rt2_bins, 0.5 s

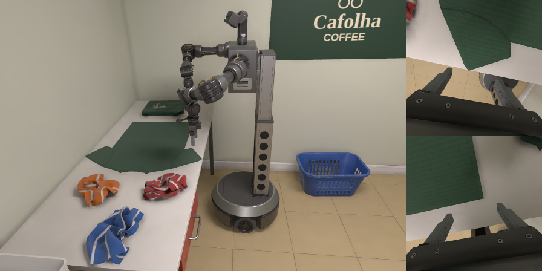R 427 -50 930, 0 0 -100, 0 -100 0, 95. L 324 436 930, 0 -1 -100, -1 -100 1, 92. Base. Camera 66 1893 1723, 12 -88 -46, -99 -12 -4

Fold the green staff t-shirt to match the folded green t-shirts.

0 127 129 79 128 128 128 105 123 130 79 129 128 129 103 128 128 128
